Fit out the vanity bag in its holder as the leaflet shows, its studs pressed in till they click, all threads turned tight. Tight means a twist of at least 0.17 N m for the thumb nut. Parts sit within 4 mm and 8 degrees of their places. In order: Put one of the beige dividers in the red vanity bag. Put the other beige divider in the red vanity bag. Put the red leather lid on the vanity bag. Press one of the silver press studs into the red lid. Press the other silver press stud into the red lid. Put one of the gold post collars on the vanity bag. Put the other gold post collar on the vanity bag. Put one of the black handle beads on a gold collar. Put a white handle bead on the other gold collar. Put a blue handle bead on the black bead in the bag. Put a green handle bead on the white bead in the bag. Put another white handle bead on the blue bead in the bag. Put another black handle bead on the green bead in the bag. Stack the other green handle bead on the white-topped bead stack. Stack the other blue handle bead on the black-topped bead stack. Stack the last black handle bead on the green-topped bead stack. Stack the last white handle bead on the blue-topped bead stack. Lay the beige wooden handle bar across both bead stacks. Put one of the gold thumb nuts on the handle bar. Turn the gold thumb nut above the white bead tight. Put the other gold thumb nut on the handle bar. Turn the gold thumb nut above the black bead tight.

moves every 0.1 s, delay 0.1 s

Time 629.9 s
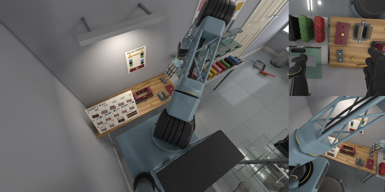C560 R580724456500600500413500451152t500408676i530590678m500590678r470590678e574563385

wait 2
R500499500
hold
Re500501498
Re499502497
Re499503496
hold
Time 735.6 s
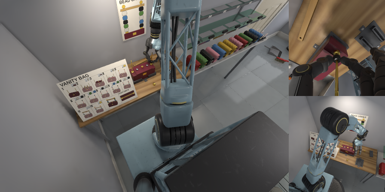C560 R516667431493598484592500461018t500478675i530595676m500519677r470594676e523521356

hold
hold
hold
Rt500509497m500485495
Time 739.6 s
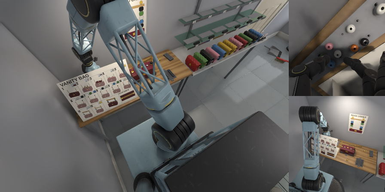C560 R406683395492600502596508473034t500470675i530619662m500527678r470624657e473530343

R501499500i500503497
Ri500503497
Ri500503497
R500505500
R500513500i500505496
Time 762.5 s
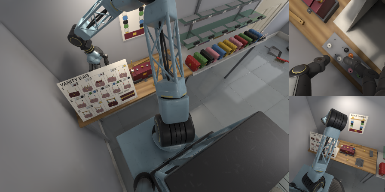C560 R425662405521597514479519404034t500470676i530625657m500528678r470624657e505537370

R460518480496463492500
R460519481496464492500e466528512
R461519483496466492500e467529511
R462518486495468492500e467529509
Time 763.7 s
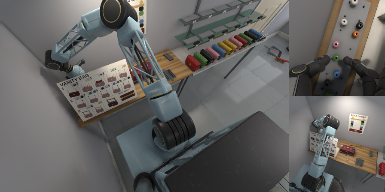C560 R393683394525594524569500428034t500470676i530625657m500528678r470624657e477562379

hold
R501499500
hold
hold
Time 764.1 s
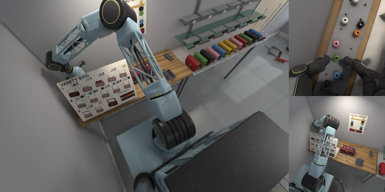C560 R392683394525594524570500428034t500470676i530625657m500528678r470624657e476562379

R500508500
R500516501
R500519501500501500500
R500515500e497510505
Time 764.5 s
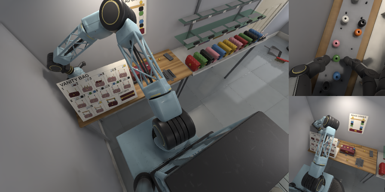C560 R392688394525594524570500428034t500470676i530625657m500528678r470624657e475565379

R500509499
hold
hold
hold
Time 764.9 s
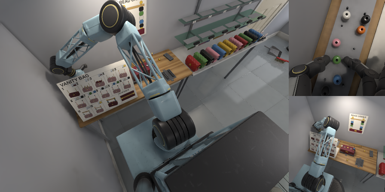C560 R392691394525594524569500428034t500470676i530625657m500528678r470624657e475567380

Rt500503500m500497500
Rt500505500m500495500
hold
Rt500505500m500495500
Rt500505500m500495500
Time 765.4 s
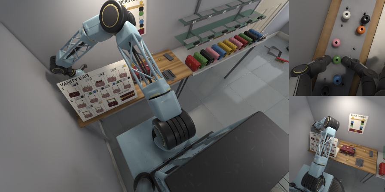C560 R392691394525594524569500428027t500474676i530625657m500524678r470624657e475567381

Rt500505500m500495500
Rt500505500m500495500
Rt500504498i500499501m500493497r500498502
Rt500509496i500495504m500485493r500494505
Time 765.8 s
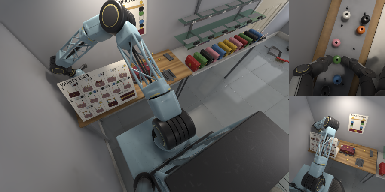C560 R392691394525594524569500428020t500478676i530625657m500520679r470624657e475567381

Rt500513494i500492506m500478490r500493506
R500495500i500493506r500492506
R500488500t500514495i500492506m500480492r500492506
R502481500500499500500t500513495i500492506r500492506
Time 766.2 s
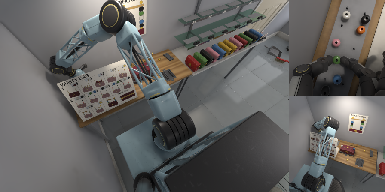C560 R392690394525594524569500428017t500479675i530618663m500519677r470617663e475565380

R504478500500498501500i500492506r500492505
R509471501500496501500i500492505r500492505
R515460503501493502500i500492505r500492505e530470495
R520449507501489503500i500495503r500492505e541463493
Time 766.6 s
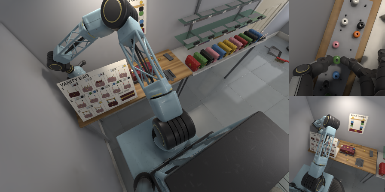C560 R395679394522594525572501431017t500479675i530607670m500519677r470607670e483556378

R524443513501487504500i500495503r500492505e548460490
R524441517502486504500i500496502r500492504e551460487
R524441519502486504500e551464485
R523442520502488503500e548469484
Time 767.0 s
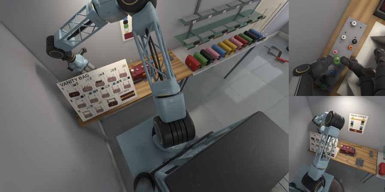C560 R403658399513594530583507444017t500479675i530602673m500519677r470599675e498543374

R521445521501490503500i500497501r500498501e544474484
R518451519500493503500e536479486
R516458515i500497501e528485489
R515467510498502502500i500496501r500499500
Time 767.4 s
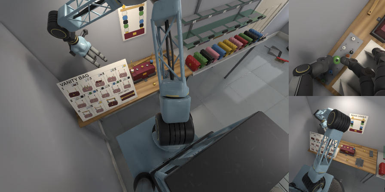C560 R412633408502594533590513458017t500479675i530598675m500519677r470595676e520530366

R515474505497507503500
R519478502495514504500
R524482501493522506500
R528488502492529507500
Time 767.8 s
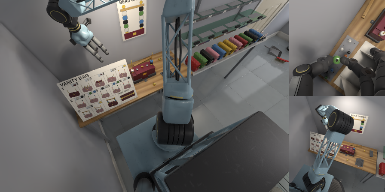C560 R420622410502596528582515445017t500479675i530594676m500519677r470594676e528525362

R530494503491533507500
R530499503490535506500
R530502502490537505500e514496494
R530503502491537503500e512496493
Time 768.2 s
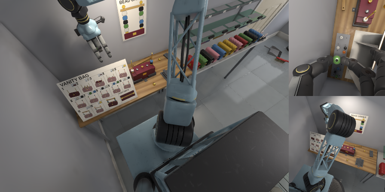C560 R432620410502599514545512412017t500479675i530594676m500519677r470594676e535522357

R530504502491536502500e510495492
R530504502491536501500e509495492
R531505502492537500500e508495493
R530506501492537499500
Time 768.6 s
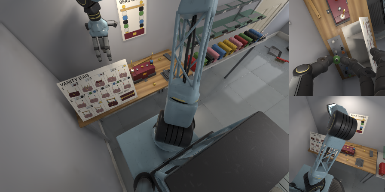C560 R445622411503600500493500400017t500479675i530594676m500519677r470594676e539520353

R529506501492536497500
R530507502491536496500
R530506502491536495500
R531506501492536494500
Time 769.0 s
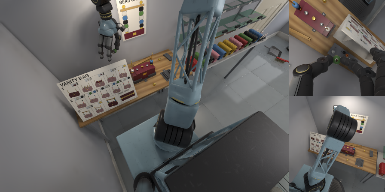C560 R457625411503599487442491419017t500479675i530594676m500519677r470594676e541518351

R530507501492535492500
R529509500492534491500
R528510501492533491500
R526512499493529491500e503503505
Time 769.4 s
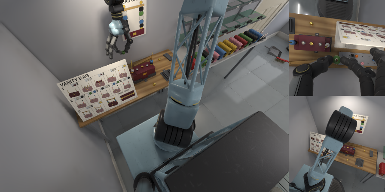C560 R468627411503597475412491454017t500479675i530594676m500519677r470594676e540518351

R521515498495522492500e503504506
R514519498497513494500
R507519498498507497500
R503515499
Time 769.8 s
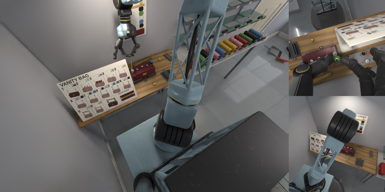C560 R477635410504594466401499487017t500479675i530594676m500519677r470594676e541520354

hold
R500501500
hold
hold
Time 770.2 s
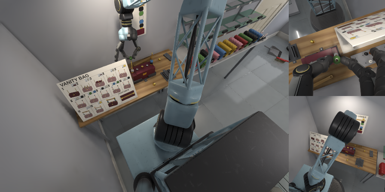C560 R478637410504594466401500489017t500479675i530594676m500519677r470594676e541521355

R501504500
R500507499
R500508500
R500507500
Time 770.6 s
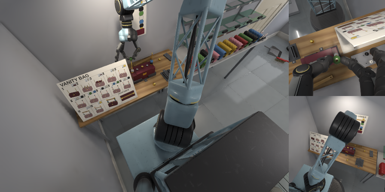C560 R478639410504594466401500488017t500479675i530594676m500519677r470594676e541521355

R500507500
R500507500
R500504500501500500500
hold
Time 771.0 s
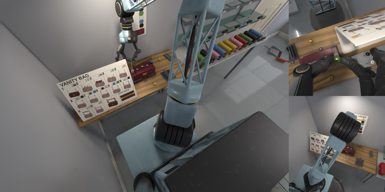C560 R478642410504594466401500488017t500479675i530594676m500519677r470594676e541522357

hold
hold
R500514500
R500528499
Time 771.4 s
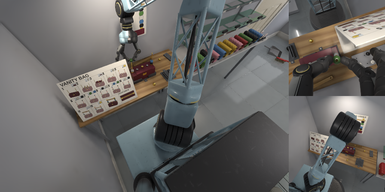C560 R478644410504594466401500488017t500479675i530594676m500519677r470594676e541522357

R500538500
R500538500
R500534500500500500500
R500527500
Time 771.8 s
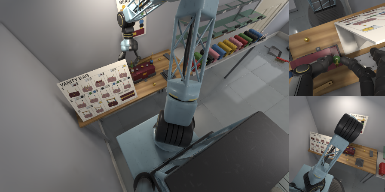C560 R478660410504594466401500488017t500479675i530594676m500519677r470594676e541528365

R500515500e502508508
hold
hold
hold
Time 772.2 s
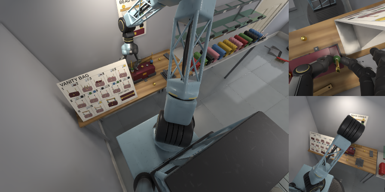C560 R478663410504594466401500488017t500479675i530594676m500519677r470594676e541530367

Rt500510497m500485495
Rt500504499m500495499
Rt500499500m500501500
hold
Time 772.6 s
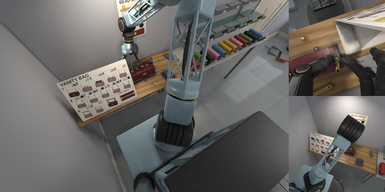C560 R478663410504594466401500488019t500478675i530594676m500520678r470594676e541530367

R500499500m500500499
Rt500499500m500500499
Rt500497500i500502499m500503500r500502499
Rt500493500i500511495m500506500r500511494
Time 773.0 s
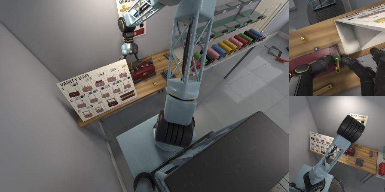C560 R478663410504594466401500488022t500476676i530594676m500522677r470595676e541530367

Ri500520489m500506500r500520489
Rt500496500m500504500r500520488
Ri500515490r500515490
Ri500512491r500512491
